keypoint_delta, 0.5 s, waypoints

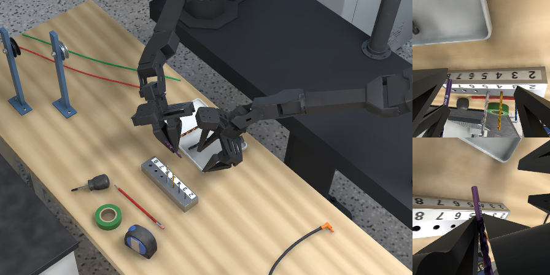R -36 1302 1044, 29 80 -53, 92 -38 -8, 5. L 35 1316 1026, -61 78 -12, 20 1 -98, 61. Camera 1383, 3 77 64, 100 -3 0

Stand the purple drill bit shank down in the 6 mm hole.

R514499496437485475430499473 L484494442517521518536519530
